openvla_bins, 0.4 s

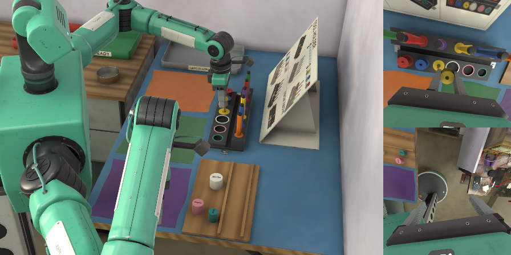R -80 146 1170, -8 80 59, 16 60 -79, 110. L 106 -89 1893, 8 81 58, -19 59 -79, 30. Base. Camera 1158, 0 -80 -60

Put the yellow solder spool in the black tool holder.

128 128 128 128 128 128 255 132 125 148 128 128 128 63 128 128 128
